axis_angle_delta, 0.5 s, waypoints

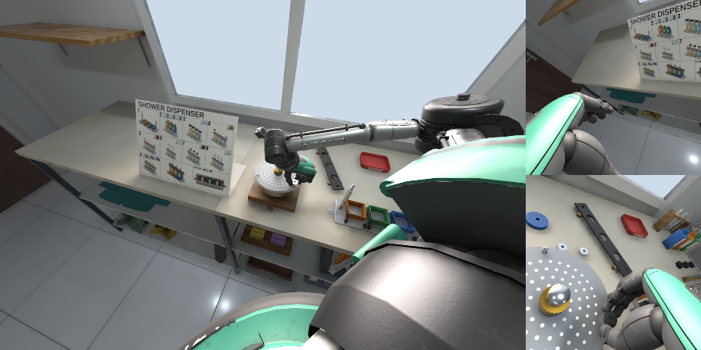R 355 -349 112, 1 -1 -100, -4 -100 0, 14, tips 15 32 124, 24 60 125, 7 62 125, -10 40 65, -21 39 59. L 380 196 391, 0 0 -100, -100 0 0, 96, tips 15 12 123, 21 -106 124, 4 -106 125, -13 -107 122, -28 -104 102. Base. Head -32 45. Camera 82 -43 555, 58 -37 -72, -53 -85 2

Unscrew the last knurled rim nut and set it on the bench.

right position: 0.0 0.1 0.0; rotation: 0.00 0.00 1.00 19.4; gripper: 0.0; thumb: 0.2 1.8 -0.6; index: -0.2 -1.0 -0.4; middle: -0.1 -1.0 -0.5; ring: 0.0 0.0 -0.6; little: 0.1 0.0 -0.4
left position: 0.0 0.0 0.0; rotation: 0.34 0.94 0.09 0.1
base: -0.1 0.0 0.0
